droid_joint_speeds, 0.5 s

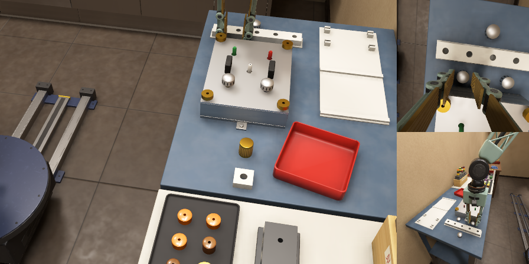R joints -15 56 93 0 31 105, 848 218 33, 0 0 -100, 100 0 0, 42. Torso joints 227. Camera 916 -806 782, -10 66 -74, 99 17 1

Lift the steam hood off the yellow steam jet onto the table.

[0.09, -0.19, 0.05, 0.00, 0.15, -0.09, 0.76, 0.000]
